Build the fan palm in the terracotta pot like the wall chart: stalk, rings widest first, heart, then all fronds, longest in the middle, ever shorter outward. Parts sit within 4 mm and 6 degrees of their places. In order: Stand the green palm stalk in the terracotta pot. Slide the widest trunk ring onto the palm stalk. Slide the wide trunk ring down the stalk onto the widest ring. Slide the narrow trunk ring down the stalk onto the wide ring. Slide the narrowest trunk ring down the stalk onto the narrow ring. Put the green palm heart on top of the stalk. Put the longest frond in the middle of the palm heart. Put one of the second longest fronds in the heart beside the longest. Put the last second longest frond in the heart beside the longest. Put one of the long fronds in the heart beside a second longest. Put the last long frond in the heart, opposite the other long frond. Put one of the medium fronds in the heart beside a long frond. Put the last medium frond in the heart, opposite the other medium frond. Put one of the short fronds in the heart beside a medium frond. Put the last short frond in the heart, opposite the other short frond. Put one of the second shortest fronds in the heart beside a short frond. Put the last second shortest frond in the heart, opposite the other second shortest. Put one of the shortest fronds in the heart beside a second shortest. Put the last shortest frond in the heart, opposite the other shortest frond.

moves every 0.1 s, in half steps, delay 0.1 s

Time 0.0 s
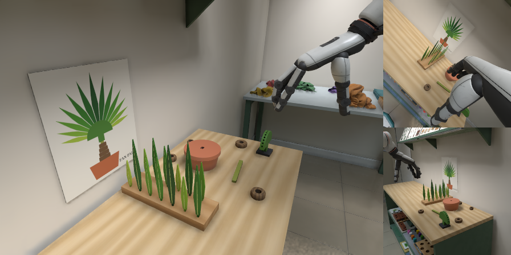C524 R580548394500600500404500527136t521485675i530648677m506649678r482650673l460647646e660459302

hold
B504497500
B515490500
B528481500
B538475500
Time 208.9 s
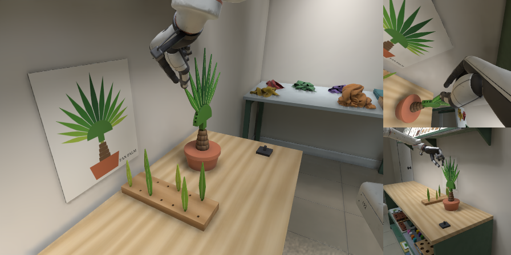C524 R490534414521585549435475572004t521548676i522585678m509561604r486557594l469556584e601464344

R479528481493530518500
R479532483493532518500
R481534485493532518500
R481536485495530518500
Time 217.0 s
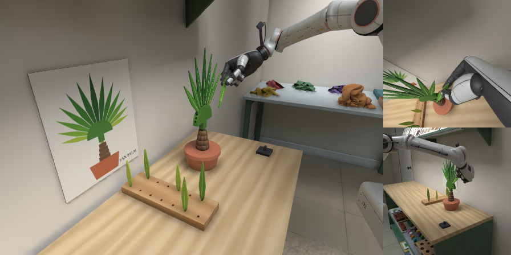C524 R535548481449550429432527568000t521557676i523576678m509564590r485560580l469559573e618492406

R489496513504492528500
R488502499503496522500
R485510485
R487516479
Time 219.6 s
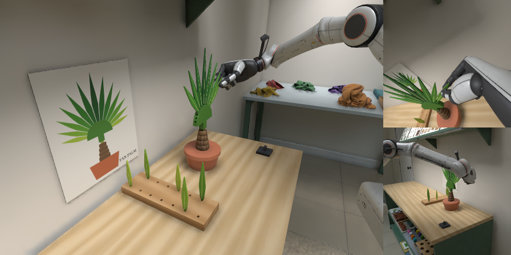C524 R529550480443540428424508564000t521557676i523576678m509564590r485560580l469559573e617497410

R498502492
R495504490
R495504488
R495504488
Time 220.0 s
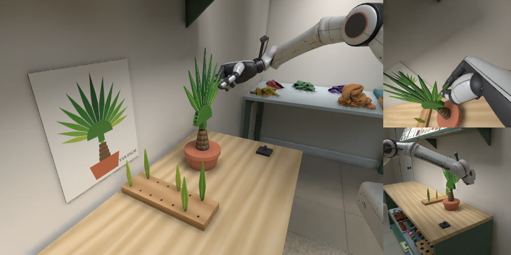C524 R528551479443540428424508564000t521557676i523576678m509564590r485560580l469559573e616497409

R497504490
R495506490
R495504490
R495504490
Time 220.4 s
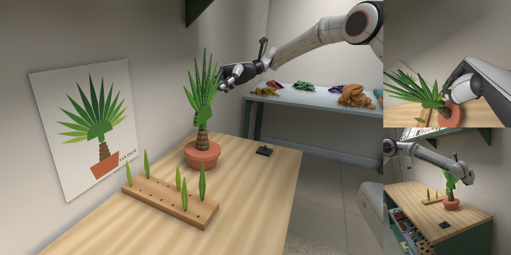C524 R527553477443540428424508564000t521557676i523576678m509564590r485560580l469559573e616496409

R498502492
hold
hold
hold
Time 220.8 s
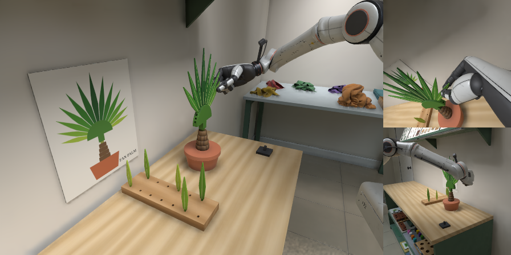C524 R526554476443540428424508564000t521557676i523576678m509564590r485560580l469559573e615495408

hold
Rt502513496i503486495m500500499r500501499
Rt501505498i501495498m500500499
Rt500499500i500501500m500500501r500499500
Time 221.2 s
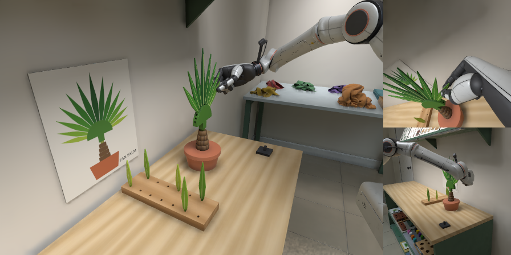C524 R526554476443540428424508564000t522556676i524576678m509564589r486561580l469559573e616495408

Ri499501500m500500501r500499500
Rt500499500i500502500
Rt500498500i500502500
Rt500495500i499505500m500499501r500500501l500499501
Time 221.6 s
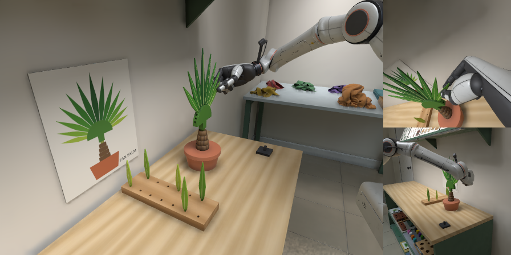C524 R526554476443540428424508564000t521554676i523578678m509564590r486560580l469559573e615495408

Rt500495500i499506500m500500503r500499506l500500504
Rt500497500i499504500m500497507r500499505l500498504
Rm500496508r500498509l501498508
R504494498t500498500i500502500m499499509l501498506
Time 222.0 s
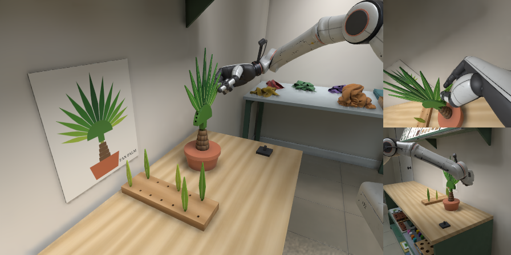C524 R526554476443540428424508564002t521550676i522583678m509562596r486558585l469557577e615495408

R509478509m499501507r500499506l500501504
R515458521m499502505r500500503l501500502
R520448527500500498500m500500503r500500503l501500502
R521448523500502494500
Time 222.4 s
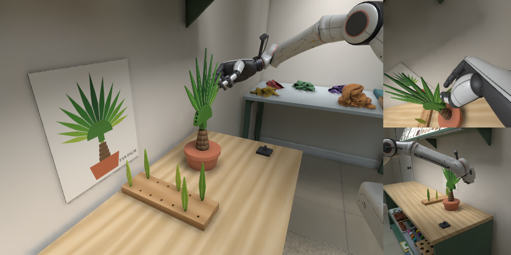C524 R528548479444541428424508564004t521548676i523585678m509562604r486557592l469557583e616496409

R521458511497506484500m500500501l500499501
R520468495496510474500l500499501
R517478483496514468500
R517482479498514464500
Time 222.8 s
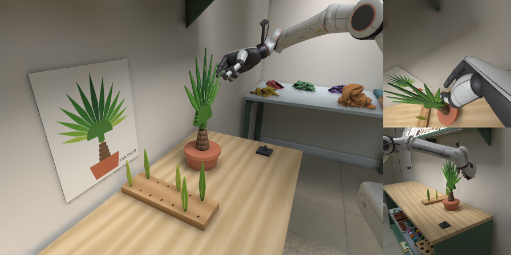C524 R532540481446547430430520568004t521548676i523585678m509562605r486557594l469556584e618493407

R514488475498514464500
R512492471498514464500
R508498465498514464500
R504502462498516464500
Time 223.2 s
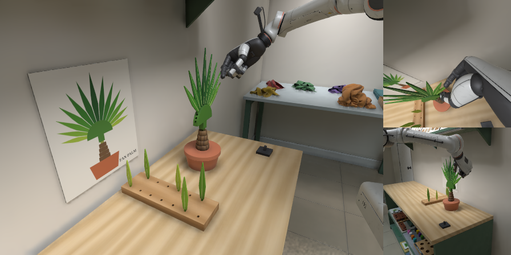C524 R536539476452559435446539575004t521548676i523585678m509562605r486557594l469555584e618482397

R499506456498516464500
R497508452500514464500
R491512448500514464500
R487514445502514464500
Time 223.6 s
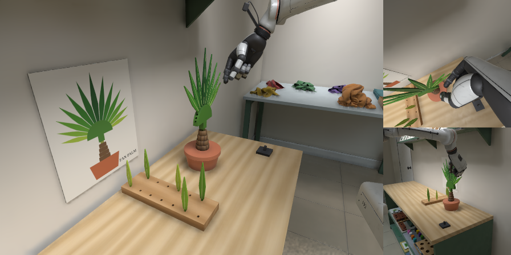C524 R536542467460569440469551580004t521548676i523585678m509562605r486557594l469555584e616474386

R482514441502514466500
R478514439504516468500
R474518437504516470500
R472520434506514472500
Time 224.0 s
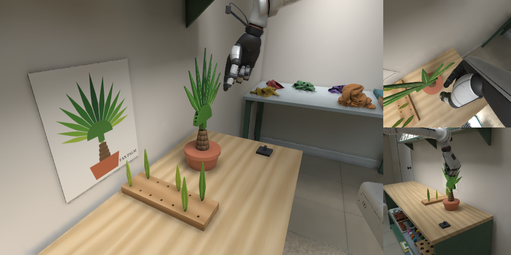C524 R533546455470579446493554584004t521548676i523585678m509562605r486557594l469555584e613468375

R470522434506514472500
R468522434508514471500
R466524430508514473500
R465526428510516475500
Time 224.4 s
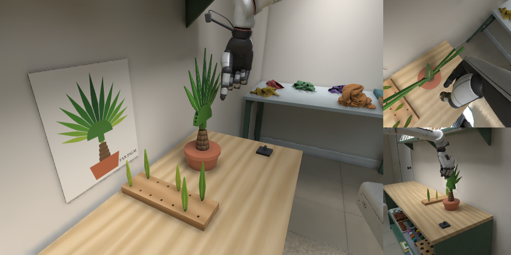C524 R527552442481587454514549586004t521548676i523585678m509562605r486557594l469555584e610466367

R465528428513516477500
R463530424513516477500
R463534420515516477500
R463538418519516479500
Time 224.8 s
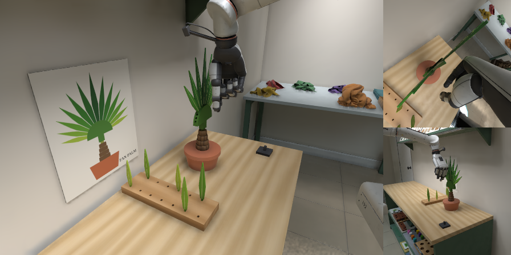C524 R521557429489593464530538588004t521548676i523585678m509562605r486557594l469555584e604466361

R462540412521516481500
R464540410523518483500
R466544406525518484500
R468548404527518484500
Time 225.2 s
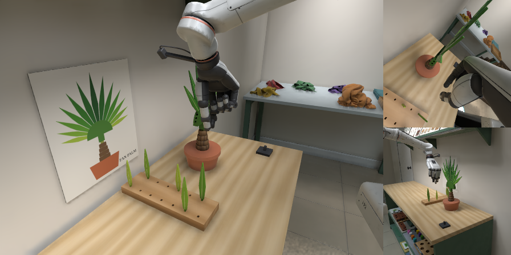C524 R513567409500599484548514586004t521548676i523585678m509562605r486557594l469555584e595468354

R472548406527516486500
R475544413525514490500
R484534433522512495500
R491524454514508497500
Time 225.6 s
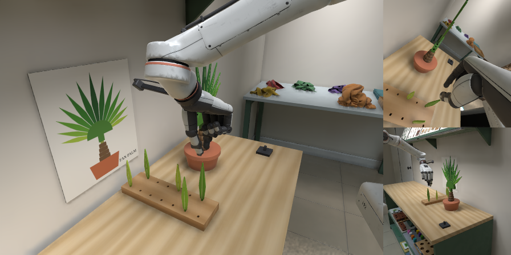C524 R508576393507600503558494581004t521548676i523585678m509562605r486557594l469555584e583474346

R497514476506504498500
hold
hold
hold
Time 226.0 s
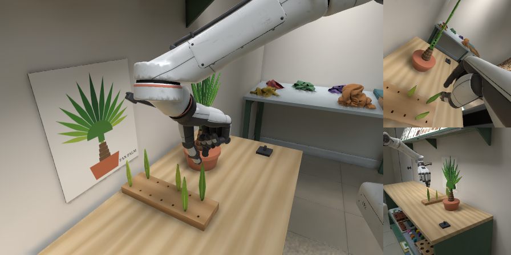C524 R507579387509599511561486578004t521548676i523585678m509562605r486557594l469555584e578477343

hold
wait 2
R504500504
hold
hold
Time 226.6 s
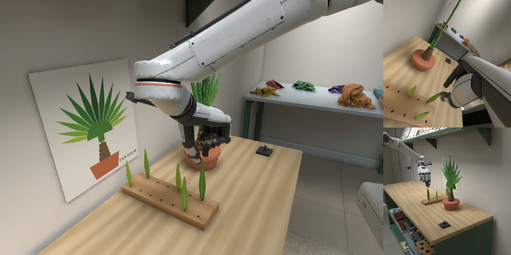C524 R507579387509599510561487578004t521548676i523585678m509562605r486557594l469555584e579477343

hold
R502516500
R500534500
R502546498
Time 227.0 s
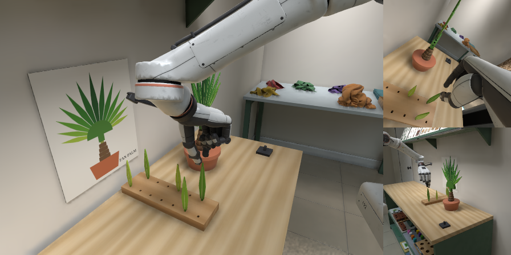C524 R507581387509599510561487578004t521548676i523585678m509562605r486557594l469555584e578478343

R502544498t500502500i500497500
R504536500t500504500i500495500
R504526500t500504500i500495500
R502512500t500504500i500495500
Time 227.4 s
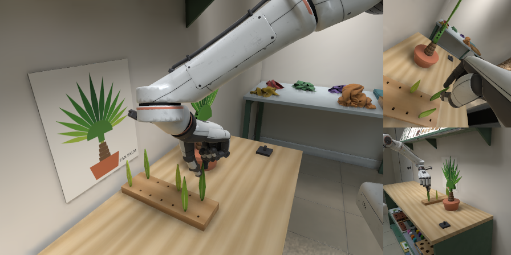C524 R507590387509599510561487578003t521549676i523584678m509562605r486557594l469555584e575481343

Rt500504500i501495500
R502498502t500504500i501494500
Rt500504500
Rt500502499i500496498
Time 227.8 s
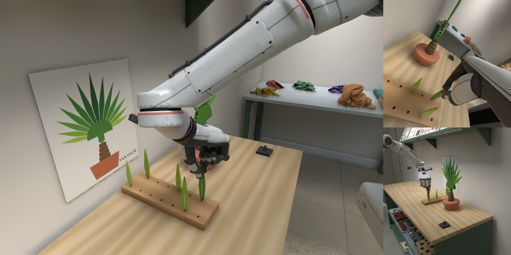C524 R507592387509599510561487578000t521554677i523577679m509562605r486557594l469555584e574481344

Rt501509497i502490496m500500497r500501497l501500498
Rt502515495i503485494m500499495r500500496l501501496
Rt502517494i503483494r500500496
Rm500500495r500500496l501501496
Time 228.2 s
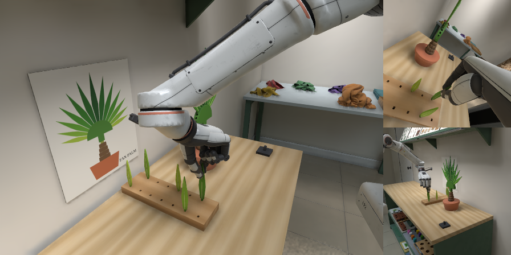C524 R507592387509599510561487578000t522555676i524575678m509562603r486557591l470556582e574481344

Rm500500495r500500496l501501497
Rr500500496l501501497
Rm501500496r500501496l500501497
Rm501500496r500501496l500501497
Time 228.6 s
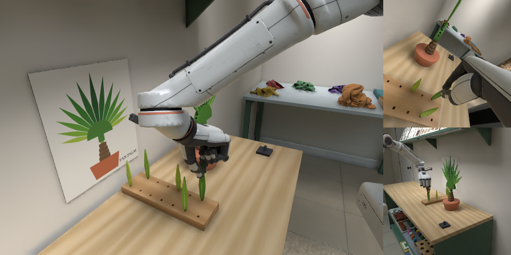C524 R507592387509599510561487578000t522556676i524575678m509561597r486557587l470557578e574481344

hold
R502494500m500501496r499501496l500501497
R502476500
R500460502500498500500
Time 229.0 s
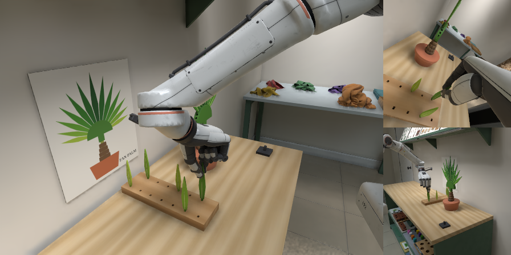C524 R507592387509599510561487578000t522556676i524575678m510561593r486558583l470558575e574481344

R498458506500488496500m500502498r500502499l500500499
R497466510501478490500
R493470512503472488500
R491470515505468486500
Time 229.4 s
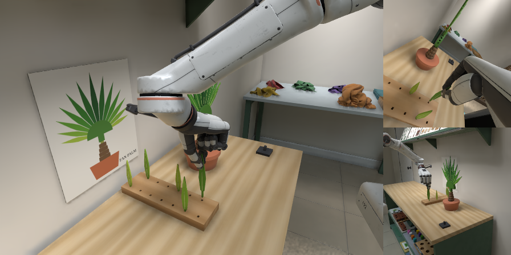C524 R507585388510599510555486582000t521556676i524575678m509564589r486560580l469559573e577479343

R491468515505466486500
R489468517505466486500
R489468517507466484500
R487468517507466484500
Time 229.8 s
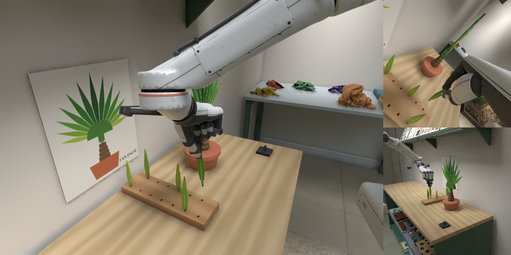C524 R504577392519597518528477593000t521556676i524575678m510564589r486560580l469559572e580476342

R489470517507468484500
R489468517507468484500
R487468517507468484500
R487468517507468484500
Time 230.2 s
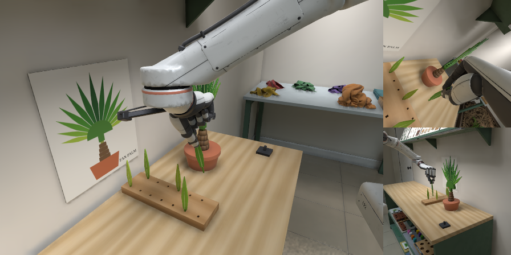C524 R502572395526593527504471596000t521556676i524575678m510564589r486560580l469559572e582474341

R487470515507470482500t504516495r499501499
R487466515507470482500
R485466517507468482500
R487468517509468481500
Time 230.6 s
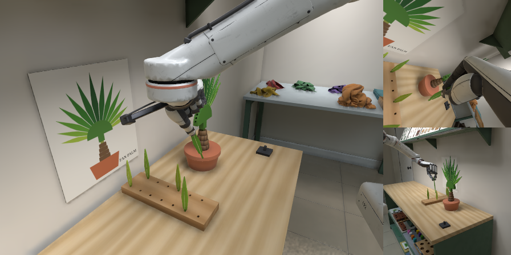C524 R498564400531586539473468591000t521556676i524575678m510564589r485561580l469559572e585473341

R487468517509470481500
R489468515509470481500
R489470515509470481500
R489470515509470479500
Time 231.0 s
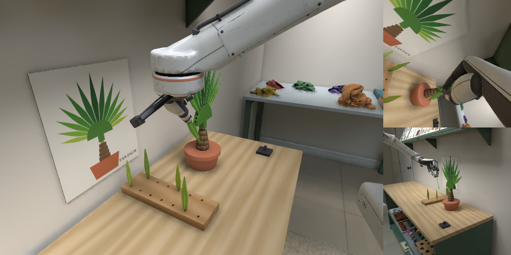C524 R495556404533579552448469580000t521556676i524575678m510564589r485561579l469559572e588470341

R489470517509470479500
R489470517509470479500
R491472513509472481500
R491474513509472481500
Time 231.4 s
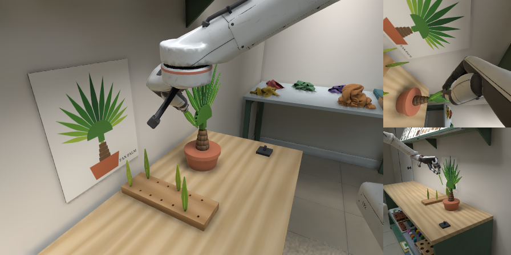C524 R492550408532569565427475563000t521556676i524575678m510564589r485561579l469559572e592468341

R495482512507478486500t505516494
R501492514505484490500
R509508519
R515516523
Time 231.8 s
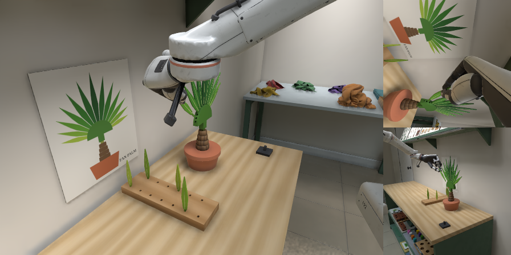C524 R490546411529561574415481549000t521556676i524575678m510564589r485561579l469559572e595466342

R513510515
hold
R502498500500500500500
hold
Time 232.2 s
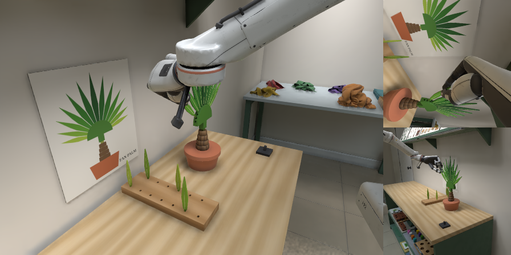C524 R492548414528561574414481548000t521556676i524575678m510564589r485561579l469559572e596466343

R502498500
hold
hold
hold
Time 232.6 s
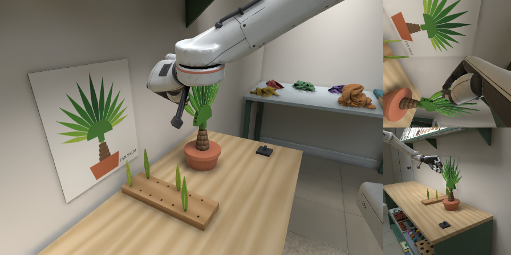C524 R491548414528561574414481548000t521556676i524575678m510564589r485561579l469559572e596466343

R500498504504502496500
R499496508506506494500
R498498506
R500498502502502498500
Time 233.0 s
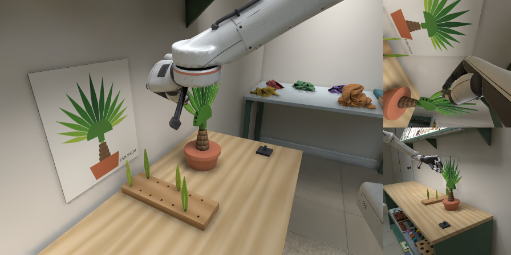C524 R491548415531559575415482549000t521556676i524575678m510564589r485561579l469559572e594467343

Rt506515495
hold
hold
R504500502
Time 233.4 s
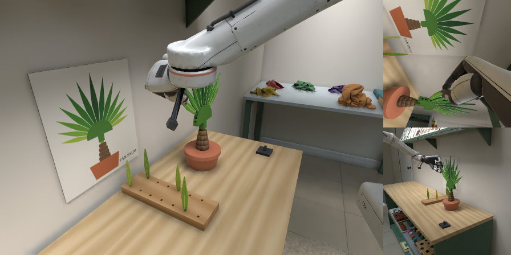C524 R491548415532558575415483550000t522556676i524575678m510564589r485561579l469559572e593468343

R504500504
R506502506
R506502506
R506502506
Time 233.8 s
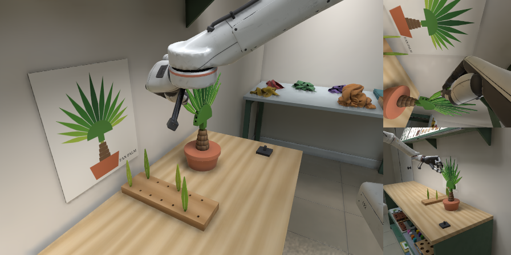C524 R491548416532558575415483550000t522556676i524575678m510564589r485561579l469559572e593468343

R504502506
R502498500
hold
hold
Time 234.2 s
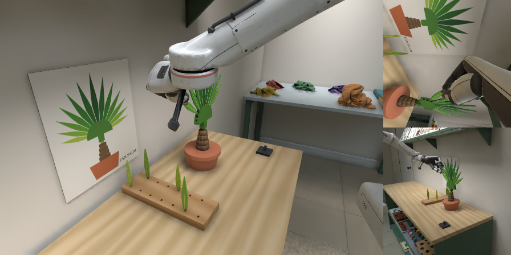C524 R491548416532558575415483550000t522556676i524575678m510564589r485561579l469559572e593468343

hold
hold
hold
R504492500498500502500
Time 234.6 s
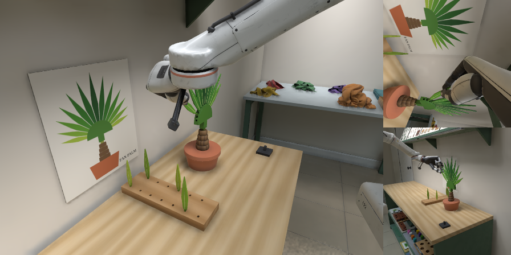C524 R491548416532558575415483550000t522556676i524575678m510564589r485561579l469559572e593468343

R504484500496500504500
R506480504494498506500
R510482507492498506500
R510488507
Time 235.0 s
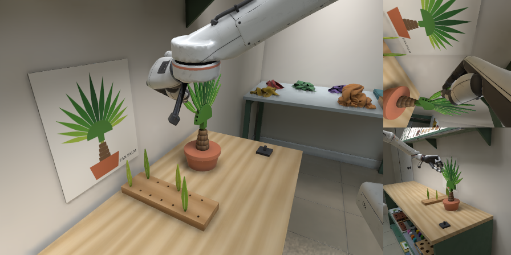C524 R492546416530560574415482550000t522556676i524575678m510564589r485561579l469559572e596466343

R504494504
hold
hold
hold
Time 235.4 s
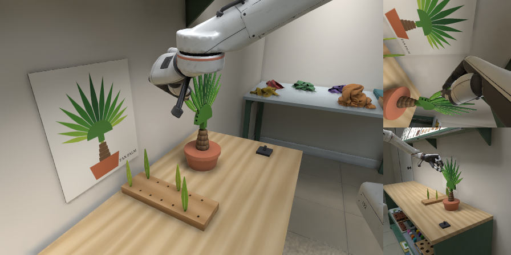C524 R493545417529562572415482550000t522556676i524575678m510564589r485561579l469559572e598466343

R504498502
R504498504
R506500504
R506502504
R504502504
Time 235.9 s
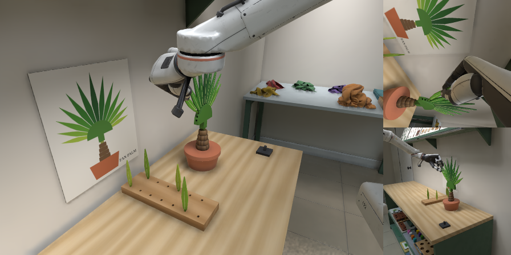C524 R493545418529562572415482550000t522556676i524575678m510564589r485561579l469559572e598465343

R504502506
R506504506
R506504504
R504504504
